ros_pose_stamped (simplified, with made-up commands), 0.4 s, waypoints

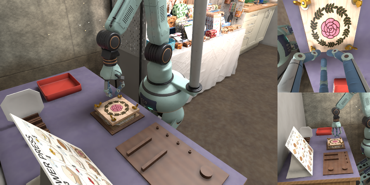R 299 29 86, 0 0 -100, 82 -57 0, 20, tips 0 -18 147, 15 9 146, -15 9 147. Base. Camera 690 650 560, -56 -62 -54, -75 66 1
pose: {position: {x: 0.2988, y: 0.0287, z: 0.0865}, orientation: {x: 0.886, y: 0.464, z: -0.001, w: 0.002}}
gripper: {position: 0.0196}
thumb: {thumb_x: 0.0000, thumb_y: -0.0178, thumb_z: 0.1466}
index: {index_x: 0.0151, index_y: 0.0089, index_z: 0.1463}
middle: {middle_x: -0.0154, middle_y: 0.0094, middle_z: 0.1468}
base: {forward: 0.0000, left: 0.0000, turn_left: 0.000}

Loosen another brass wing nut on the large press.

pose: {position: {x: 0.2735, y: 0.0286, z: 0.0867}, orientation: {x: 1.000, y: 0.028, z: 0.000, w: 0.003}}
gripper: {position: 0.0194}
thumb: {thumb_x: 0.0000, thumb_y: -0.0176, thumb_z: 0.1466}
index: {index_x: 0.0154, index_y: 0.0092, index_z: 0.1464}
middle: {middle_x: -0.0153, middle_y: 0.0094, middle_z: 0.1468}
base: {forward: -0.0002, left: 0.0001, turn_left: 0.000}
